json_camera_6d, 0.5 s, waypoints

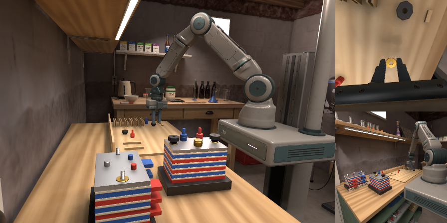R -63 54 1175, -4 98 18, 86 -5 51, 23. Base. Camera 1180, 4 -98 -17
{"arm": {"position": [-0.063, 0.054, 1.175], "rotation": [-0.510, -0.172, 0.842, 0.859, -0.053, 0.510], "gripper": 0.023}, "base": [0.000, 0.000, 0.000]}

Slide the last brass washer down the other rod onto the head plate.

{"arm": {"position": [-0.104, 0.053, 0.972], "rotation": [-0.870, -0.122, 0.477, 0.491, -0.130, 0.862], "gripper": 0.021}, "base": [0.000, 0.000, 0.000]}
